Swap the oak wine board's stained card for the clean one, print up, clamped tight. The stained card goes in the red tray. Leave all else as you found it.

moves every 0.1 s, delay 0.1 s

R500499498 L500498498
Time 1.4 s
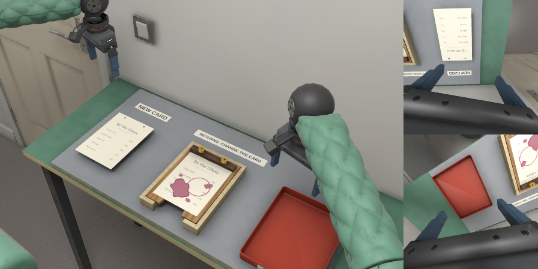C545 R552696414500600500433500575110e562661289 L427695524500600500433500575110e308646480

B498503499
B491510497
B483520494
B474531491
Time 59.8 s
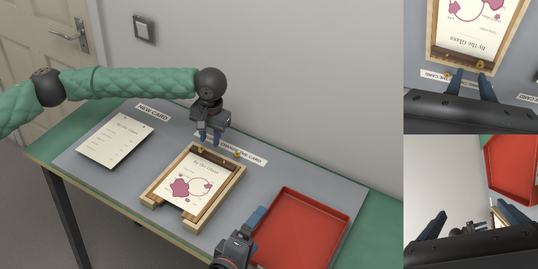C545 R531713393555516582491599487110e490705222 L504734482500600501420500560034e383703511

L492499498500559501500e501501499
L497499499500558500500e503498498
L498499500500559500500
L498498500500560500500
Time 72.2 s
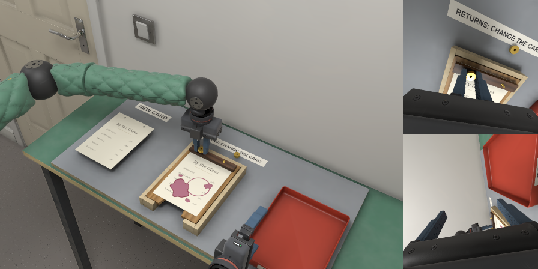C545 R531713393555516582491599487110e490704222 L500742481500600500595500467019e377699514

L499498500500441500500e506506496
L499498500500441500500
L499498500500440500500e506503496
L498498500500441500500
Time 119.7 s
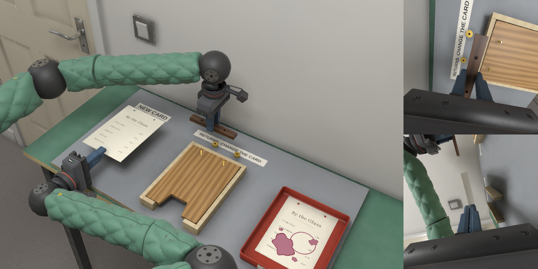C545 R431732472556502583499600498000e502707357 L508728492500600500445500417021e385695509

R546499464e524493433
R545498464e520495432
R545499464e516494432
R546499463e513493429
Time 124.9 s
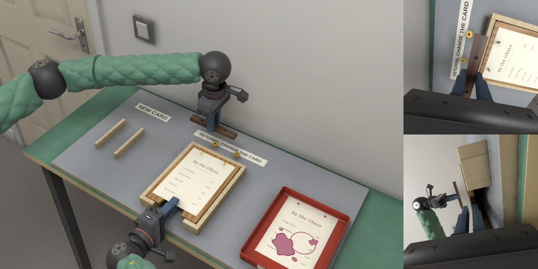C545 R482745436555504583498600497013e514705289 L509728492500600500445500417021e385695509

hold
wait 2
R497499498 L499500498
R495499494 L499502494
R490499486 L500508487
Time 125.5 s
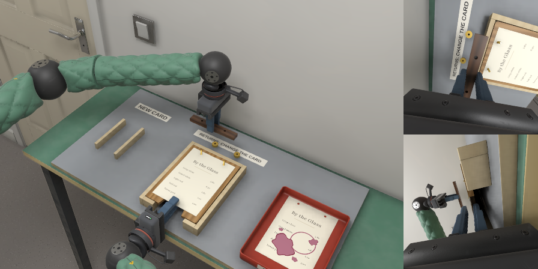C545 R482745436555504583498600497013e514704288 L509729492500600500445500417021e385695509

R485498479e498504490 L501512480
R482497476e498503488 L502516475
R483495476e498501487 L502516474
R487485483e499495489 L501513480
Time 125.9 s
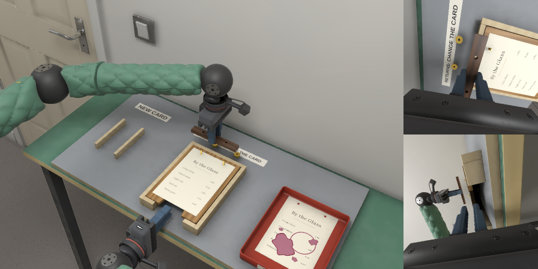C545 R477745429555504583498600497013e513705284 L509733485500600500445500417021e386698508

R492477491e500489492 L500508487
R496473497e499487497 L499502494
R498480499e500490497
R498488500e500495499
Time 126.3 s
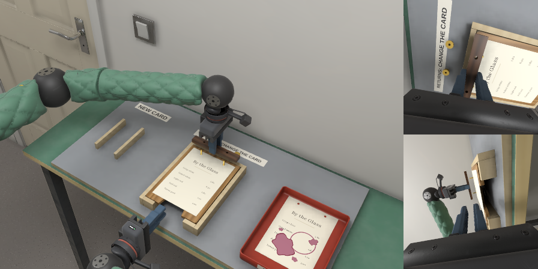C545 R474737424555504583498600497013e513702280 L510738479500600500445500417021e388701507

Re500498501
R499498501
hold
hold
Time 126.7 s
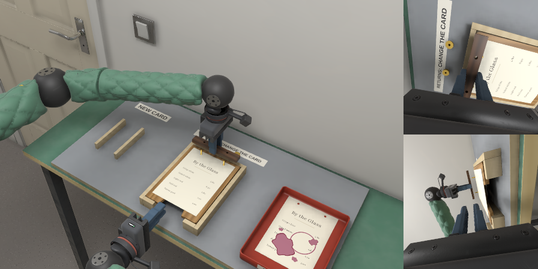C545 R474735424555504583498600497013e513699279 L510738478500600500445500417021e388701507

hold
L498498499
L497499498
L495500495
L493500493
L493500493
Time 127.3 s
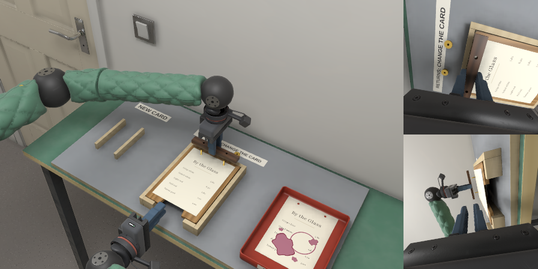C545 R474735424555504583498600497013e513699280 L509738478500600500445500417021e387701507

L495500495
L497500498
L498501499
L498504500
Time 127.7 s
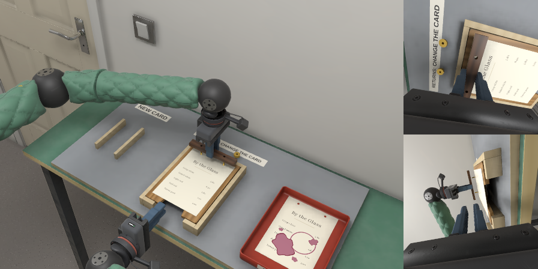C545 R474735424555504583498600497013e513699280 L508739475500600500445500417021e387702508

L498507500
L499509500
L499509500
L499507500
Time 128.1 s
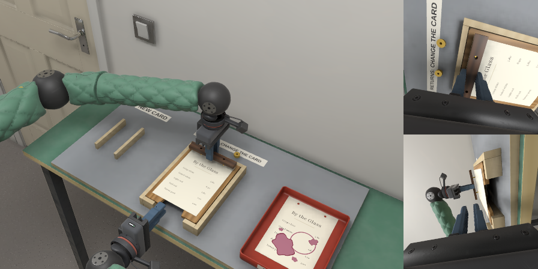C545 R474735424555504583498600497013e513699280 L508742475500600500445500417021e386704508

L498504500
hold
hold
hold
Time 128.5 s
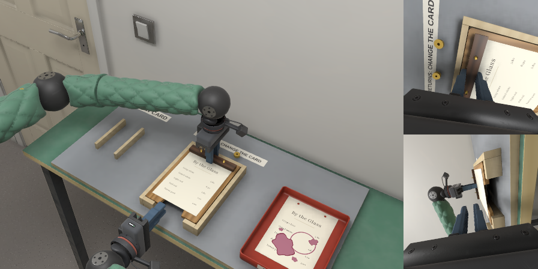C545 R474735424555504583498600497013e513699280 L508745475500600500445500417021e386705508

L499498501500500500513
hold
hold
hold
L498495500
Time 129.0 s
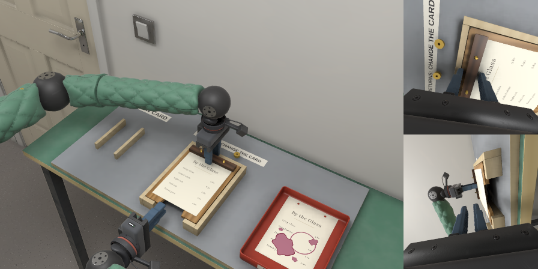C545 R474735424555504583498600497013e513699280 L508745476500600500445500417034e386705508

L498487500
L499481502500501500500
L500479506500503500500
L501484518500506500500e505491497
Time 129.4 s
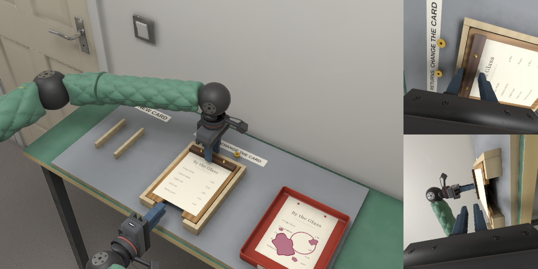C545 R474735424555504583498600497013e513699280 L508741476500600500444500417034e386704508

R498499500 L502492534500510500500e501494499
L503503545500510499500e500500500
L503513546e501507499
L503518536e504508497
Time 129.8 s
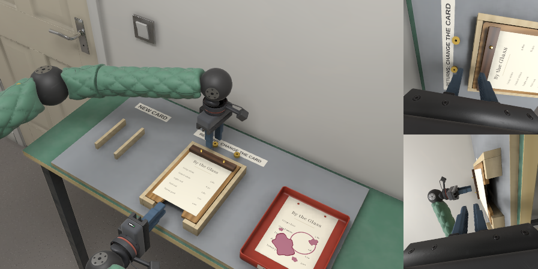C545 R474735424555504583498600497013e513700280 L509738488500600500435500424034e385700509

L501519521e505511496
L500515508
L499508502
L499500501500500500500
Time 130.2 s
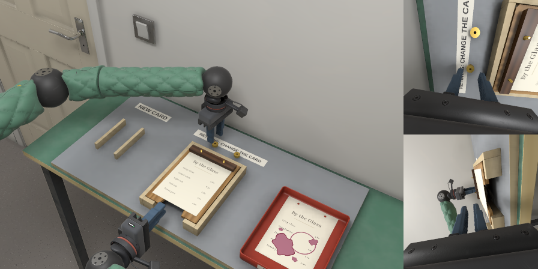C545 R474735424555504583498600497013e513700279 L511746498500600500434500425034e384703509

L498498500
hold
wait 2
L499500500
L499503500
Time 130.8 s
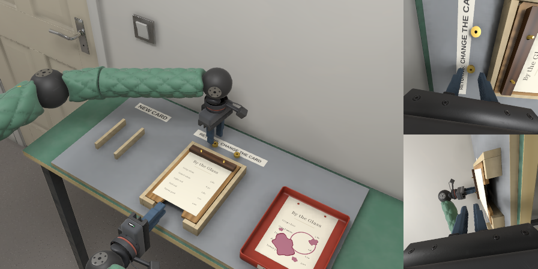C545 R474735424555504583498600497013e513700279 L511746498500600500434500425034e384704509

L498509500
L498514499
L499515499
L499512499
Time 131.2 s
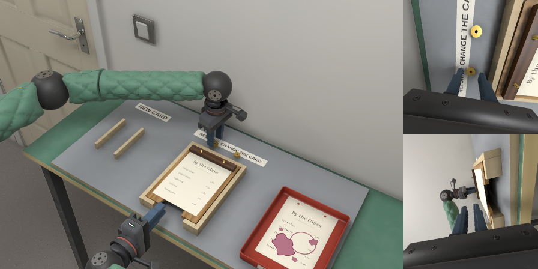C545 R474735424555504583498600497013e513700279 L511750498500600500434500425034e384706509

L499507500
hold
hold
L498498500500500500466
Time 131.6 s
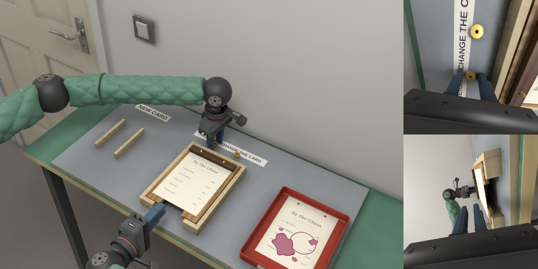C545 R474735424555504583498600497013e513700279 L511754498500600500434500425034e384708509

hold
hold
hold
hold
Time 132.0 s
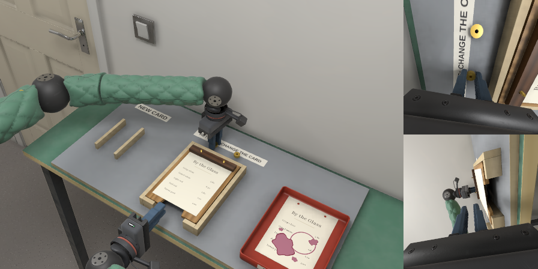C545 R474735424555504583498600497013e513700279 L511754498500600500434500425018e384708509

hold
L499494500
L499487500
L499473500
L498462499e509483495
L494462494e506484497
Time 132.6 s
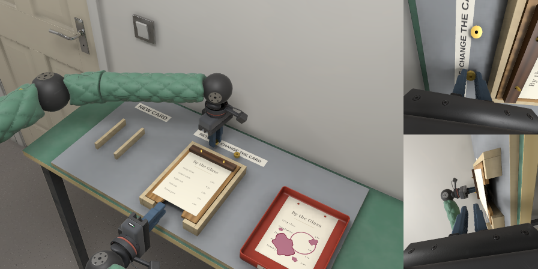C545 R474735424555504583498600497013e513700279 L511749498500600500434500425018e385706509

L490470487e503488499
L482486475
L477494467
L476500466
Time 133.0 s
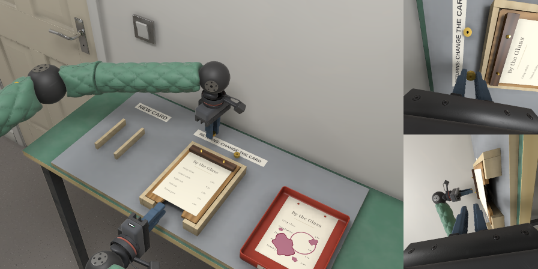C545 R474735424555504583498600497013e513700279 L508738494500600500434500425018e383700511

L480501472
L488501482
L494500492
hold
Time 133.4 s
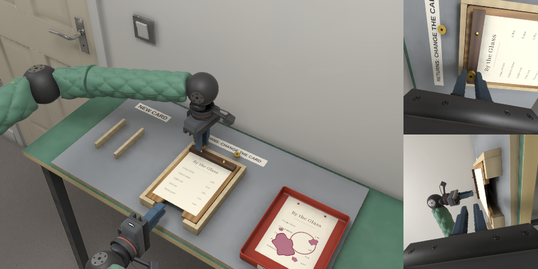C545 R474735424555504583498600497013e513700279 L500738482500600500434500425018e379703513

hold
hold
L498500500
L498502500
L498503500
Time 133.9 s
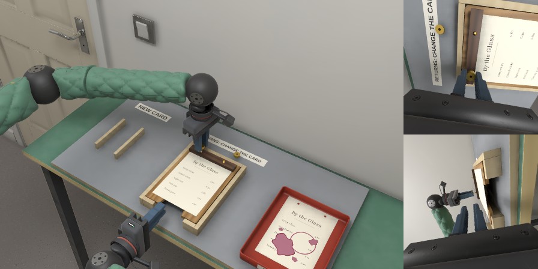C545 R474735424555504583498600497013e513700279 L500738481500600500434500425018e379703513

L498503501e503501498
L498503500
L498503500
L499503500
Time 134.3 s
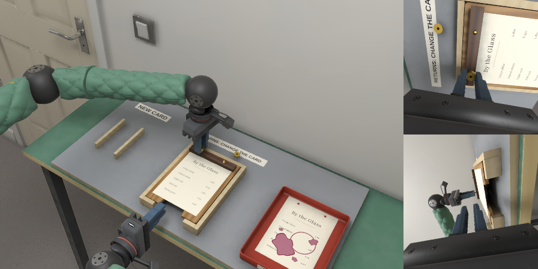C545 R474735424555504583498600497013e513700279 L499740481500600500434500425018e378703514

L499502500
L498500500
hold
hold
L498500500500515500500
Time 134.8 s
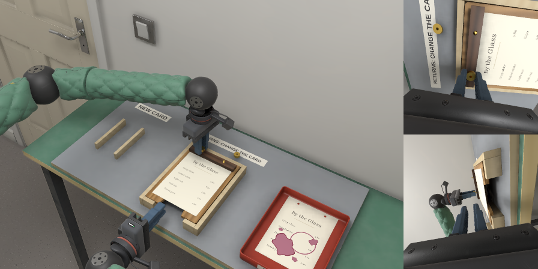C545 R474735424555504583498600497013e513700279 L499741481500600500434500425018e378703513

L498500500500531500500
L498500500500546500500e505501497
L498500500500555500500
L498500500500559500500e505500497
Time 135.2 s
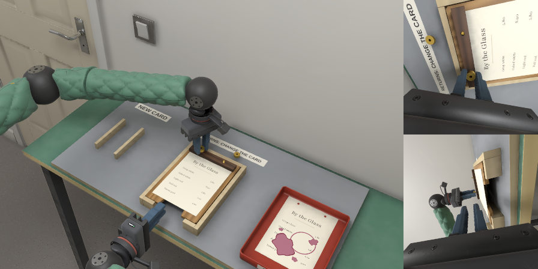C545 R474735424555504583498600497013e513700279 L500741481500600500411500454018e378703513

L498500500500560500500
L498500500500560500500e505500497
L498500500500560500500
L498500500500559500500e505500497
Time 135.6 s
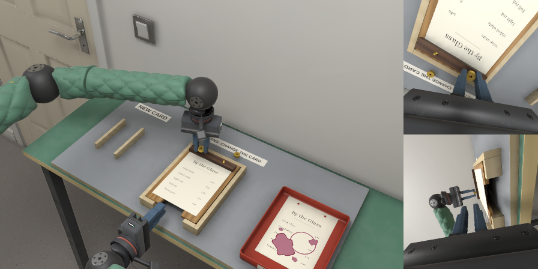C545 R474735424555504583498600497013e513699280 L500741481500600500403500524018e378702514

L498500500500559500500
L498500500500560500500e503499498
L498500500500560500500
L498500500500560500500
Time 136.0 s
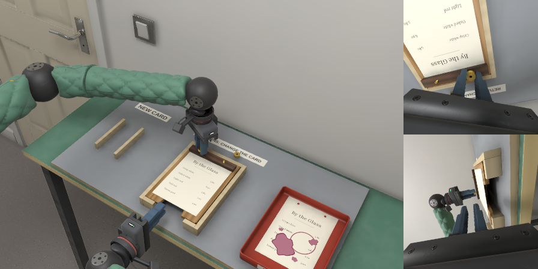C545 R474735424555504583498600497013e513700280 L500741481500600500462500592018e378701514

L498500500500559500500e505500497
L498500500500559500500
L498500500500560500500
L498500500500560500500e505502497
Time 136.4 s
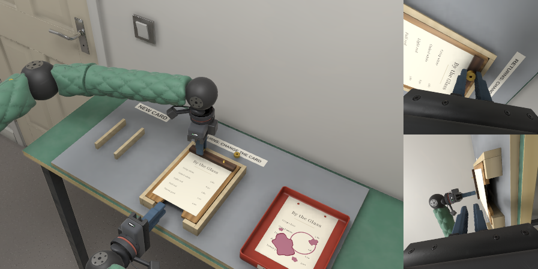C545 R474735424555504583498600497013e513699280 L500741481500600500533500594018e378699514

L498500500500559500500
L498500500500559500500
L498500500500560500500e505500497
L498500500500560500500
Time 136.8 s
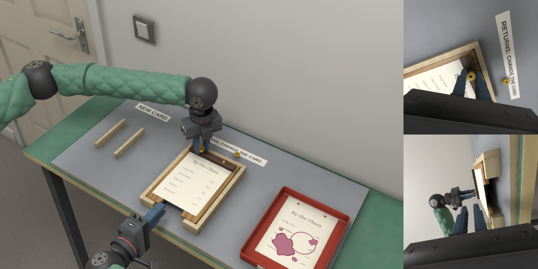C545 R474735424555504583498600497013e513700279 L500741481500600500596500529018e378699514

L498500500500560500500
L498500501500559500500e505503497
L498500500500560500500
L498500500500559499500
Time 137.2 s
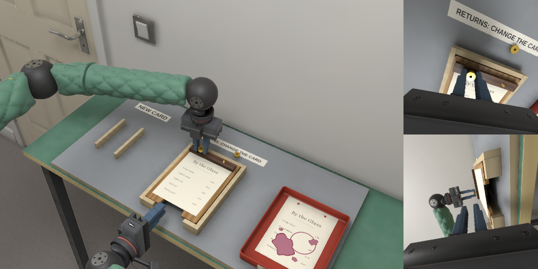C545 R474735424555504583498600497013e513700279 L500741481500600500590500457018e378698514

L498500500500558499500e503503498
L498500500500551500500
L498500500500540500510
L498500500500524500509
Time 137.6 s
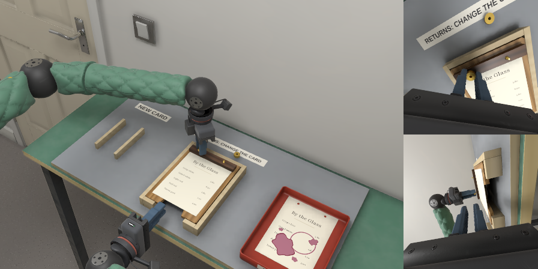C545 R474735424555504583498600497013e513699280 L499741481500600500523500403018e377698514

L498500500500510500500
hold
hold
hold
L499498500500485500500e505499497
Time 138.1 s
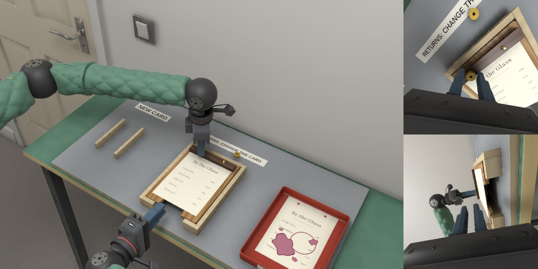C545 R474735424555504583498600497013e513699280 L499742481500600500501500400027e377698514

L499497500500469500500
L499497500500454500500
L499497500500445499500
L498498500500442500500e505504497
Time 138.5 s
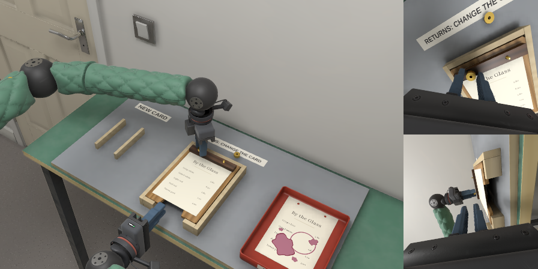C545 R474735424555504583498600497013e513700279 L499741481500600500538500407027e378698514

L498499501500440500500
L499498500500441500500
L499498500500440500500e504504497
L498499500500441500500
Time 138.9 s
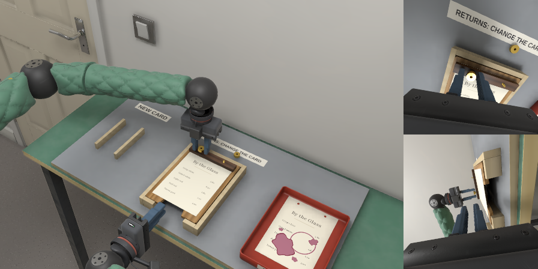C545 R474735424555504583498600497013e513700279 L499741481500600500594500465027e378699514

L498499500500440500500
L498500500500442500500e504507497
L499498500500441500500
L499498500500441500500e504504497
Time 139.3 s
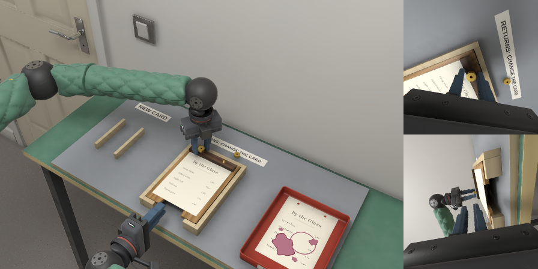C545 R474735424555504583498600497013e513700279 L499742481500600500589500546027e378699514

L499499499500440500500
L499498500500440500500e504504497
L499498500500441500500
L498498501500441500500e505504497
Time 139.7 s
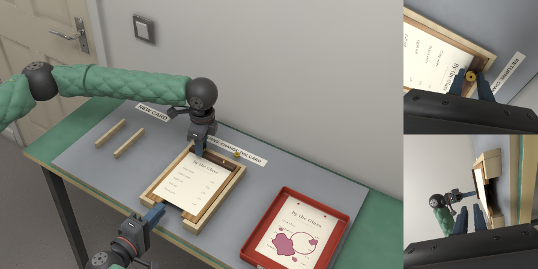C545 R474735424555504583498600497013e513700279 L499741481500600500525500597027e378700514

L498499500500442500500
L498498500500442500500e505503497
L499499500500441500500
L499498500500442499500
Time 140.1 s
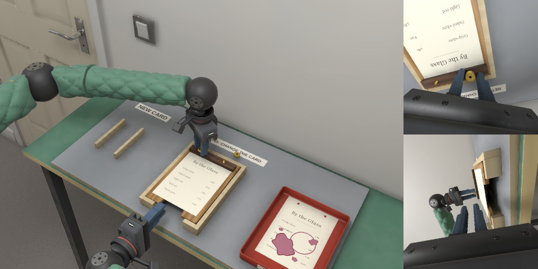C545 R474735424555504583498600497013e513700279 L499742481499600500445500583027e378701514

L498499500500440500500e504507497
L498498500500440500500
L499498500500441500500
L499499500500440500500e506507496
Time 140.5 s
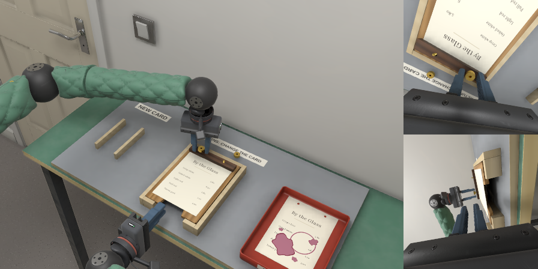C545 R474735424555504583498600497013e513700279 L499741481500600500403500526027e378702514

L498499500500442500500
L498498500500449500500e505502497
L498499500500460500473
L499498501500476499500
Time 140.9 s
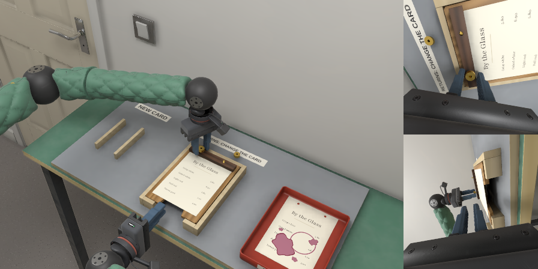C545 R474735424555504583498600497013e513700279 L499742481500600500420499441027e378703513

L499499500500490500500
hold
L499499500500503500500
L499499500500515499500
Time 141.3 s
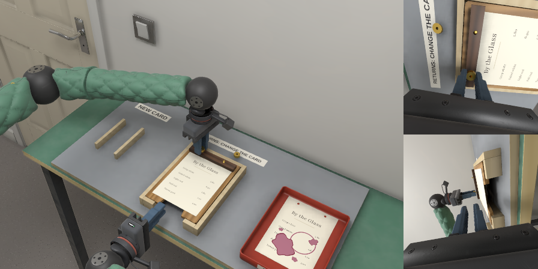C545 R474735424555504583498600497013e513700279 L499741481499600500434500425019e378703513

L498499500500530499500
L498499500500545500500e505500497
L498499500500554500500
L498499499500558500500
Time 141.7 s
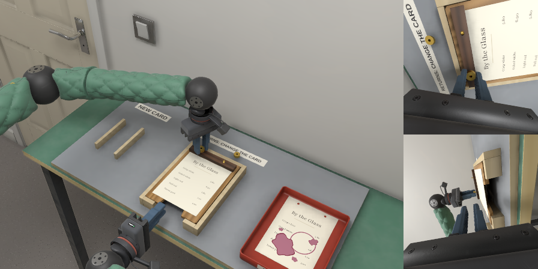C545 R474735424555504583498600497013e513700279 L499741481500600500411500454019e378703514

L498499499500559500500e505500497
L498499499500559500500
L498499499500560500500e505498497
L498499499500559500500
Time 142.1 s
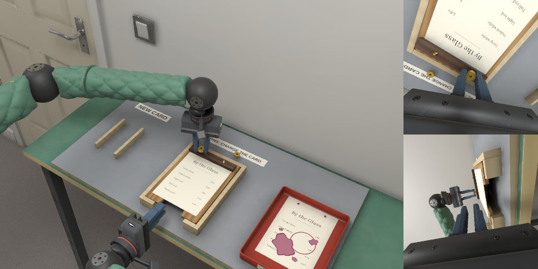C545 R474735424555504583498600497013e513700279 L500741481500600500406500535019e378702514

L497499499500559500500
L497499500500560500500e503501498
L497499500499560500500
L497499500499559500500
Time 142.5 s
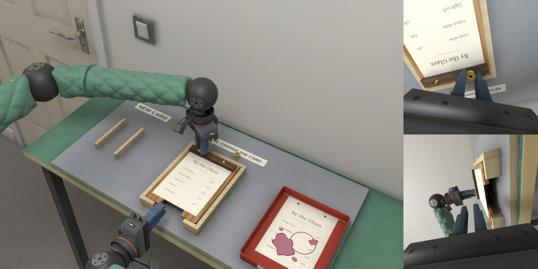C545 R474735424555504583498600497013e513699279 L500741481500600501462500593019e378700514

L497499500500559500500e505502497
L497499500500559500500
L497499500500559500500e506498497
L497499501500560500500
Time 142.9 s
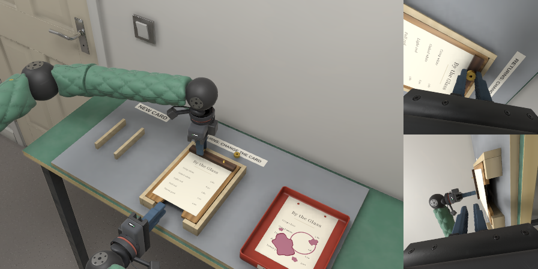C545 R474735424555504583498600497013e513699280 L500741481500600500543500590019e378700514

L497499501500559500500
L497499501500560500500e505502497
L497499501500559500500
L498499501500559500500
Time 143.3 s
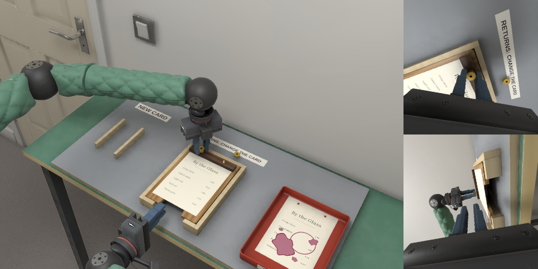C545 R474735424555504583498600497013e513699280 L500741481500600500596500528019e377699514

L498499501501558500500e505501497
L498499501501558500500
L498499501501560500500
L498499501500559500500e505501497
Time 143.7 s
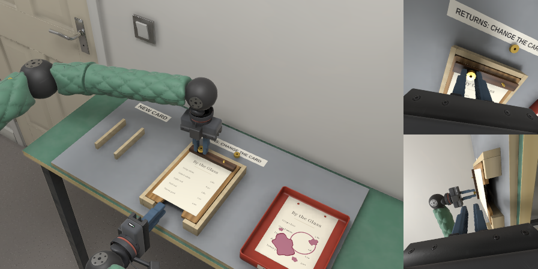C545 R474735424555504583498600497013e513700280 L499742481500600500585500448019e377698514

L498499501500557500500
L499499501500552500500
L499499501500541500510e505500497
L499499500500524500508
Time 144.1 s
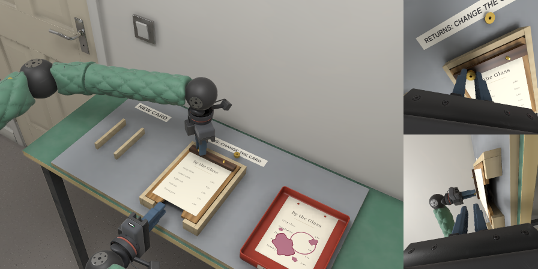C545 R474735424555504583498600497013e513700280 L499742481500600500523500403019e377698514

hold
L499498500
hold
hold
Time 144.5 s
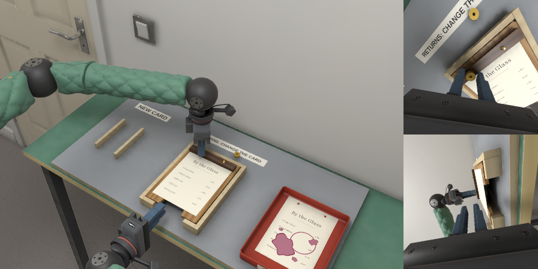C545 R474735424555504583498600497013e513700279 L499742481500600500501500400027e377697514

hold
L498498500500485500500
L498499500500469500500
L498499500500455500500
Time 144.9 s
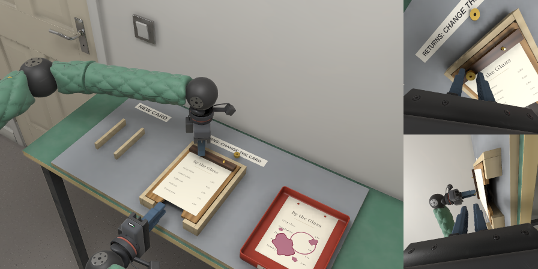C545 R474735424555504583498600497013e513700279 L499742481500600500503500400027e377697514

L499499500500447500500e504505497
L499498500500442500500
L498498500501440500500
L498500500500441500500e505505497
